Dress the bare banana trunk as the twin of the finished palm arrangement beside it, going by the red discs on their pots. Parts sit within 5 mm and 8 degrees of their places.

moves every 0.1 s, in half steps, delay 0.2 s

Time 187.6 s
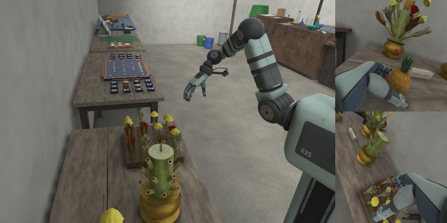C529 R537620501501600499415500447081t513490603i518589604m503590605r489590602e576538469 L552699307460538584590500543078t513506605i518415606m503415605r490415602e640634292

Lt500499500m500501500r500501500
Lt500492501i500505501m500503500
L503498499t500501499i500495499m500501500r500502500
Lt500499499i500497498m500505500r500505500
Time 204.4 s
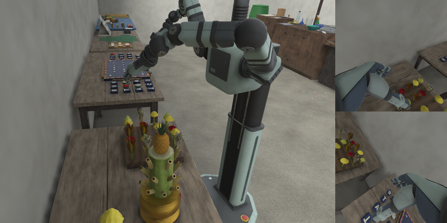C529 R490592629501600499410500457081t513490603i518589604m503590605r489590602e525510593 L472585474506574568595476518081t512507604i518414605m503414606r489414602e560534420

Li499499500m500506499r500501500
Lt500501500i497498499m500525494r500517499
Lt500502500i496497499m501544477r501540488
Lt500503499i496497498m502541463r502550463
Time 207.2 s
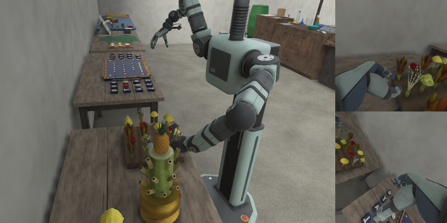C529 R490592628500600499410500457081t513490603i518589604m503590605r489590602e525510593 L485675469477561576595497531013t513479604i513443605m505464562r492466555e559600411

L491532524503500504500
L495516515
hold
hold
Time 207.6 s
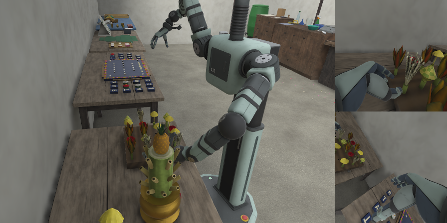C529 R490592629500600499410500457081t513490603i518589604m503590605r489590602e525510593 L482685474475558578595500531016t512481604i513441605m505463562r492466556e556608418

hold
L499510511
L495520524500498500500
L494524531
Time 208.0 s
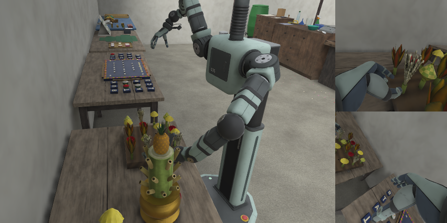C529 R490592628500600499410500457081t513490603i518589604m503590605r489590602e525510593 L482687476475558578595500531016t512481604i513441605m505463562r492466556e556609418

L495520524
L496516518
L498510514
L501504507
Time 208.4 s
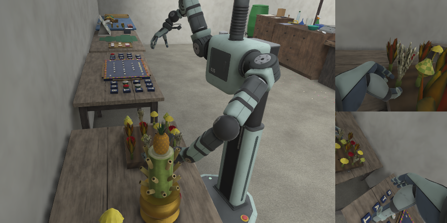C529 R490592629501600499410500457081t513490603i518589604m503590605r489590602e525510593 L480691480474558577595500532016t512481604i513441605m505463562r492466556e554613424

L502500501
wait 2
L502498501t500499500
Lt500496500i500503500
L502498501
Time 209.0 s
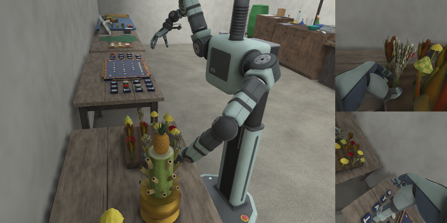C529 R490592628500600499410500457081t513490603i518589604m503590605r489590602e525510593 L480691481474558577595500532016t512481604i513441605m505463562r492466556e553614425

Lt500496500
Lt500497500i500503500
Lt500497500i500503500
Lt500497500
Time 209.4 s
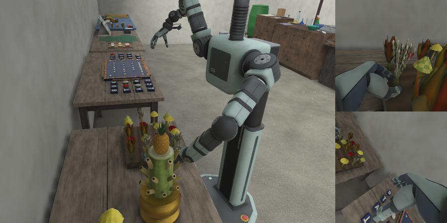C529 R490592629500600499410500457081t513490603i518589604m503590605r489590602e525510593 L480691482474558577595500532010t513477604i513444605m505464562r492466556e553614425

Lt500497500i500503500
Lt500497500i500503500
Lt500497500i500503500
Lt500497500i500503500
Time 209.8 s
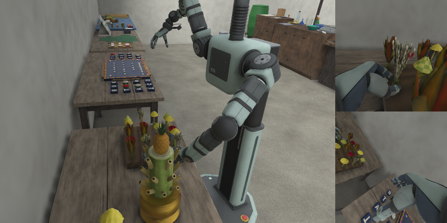C529 R490592629500600499410500457081t513490603i518589604m503590605r489590602e525510593 L480691482474558577595500532006t513473604i513447605m505464562r492466556e553614425

Lt500501500
Lt500497499i500503499r500500499
Lt500493498i501507498m500500498r500500497
Lt501490497i501508497m500500497
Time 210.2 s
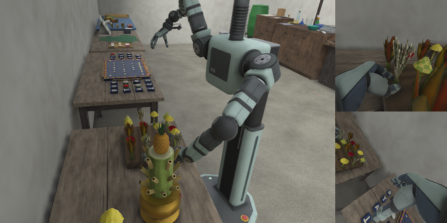C529 R490592629500600499410500457081t513490603i518589604m503590605r489590602e525510593 L480691482474558577595500532005t513473604i513449605m505464562r492466556e553614425

L503494499
L503478499i501508497m500500497r500500498
L501460498m500500497r500500498
L502442496501498498500r500500498
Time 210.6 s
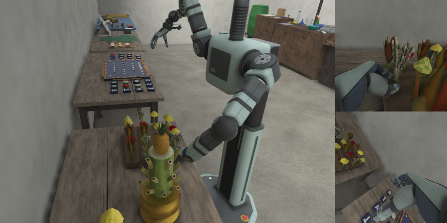C529 R490592629501600499410500457081t513490603i518589604m503590605r489590602e525510593 L480689482474558577595500532002t513471604i513450605m505463560r492466553e553613424

L502426492500496496500m500500497r500500498e506446459
L497410479502490487500
L490396464503484479500i501507498m500500497r500500498
L483390452503478475500
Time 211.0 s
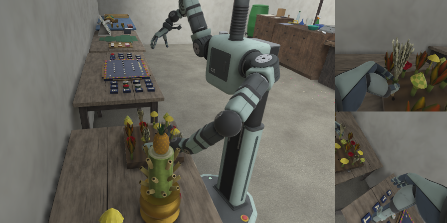C529 R490592628501600499410500457081t513490603i518589604m503590605r489590602e525510593 L479674479473559577593495536002t513471604i513450604m505463556r492466550e554601415

L477390445505474471500m500500498r500499498
L470390437506472469500
Re498500499 L466396433507470468500e502410492
L462404426509466467500m500499499r500499499
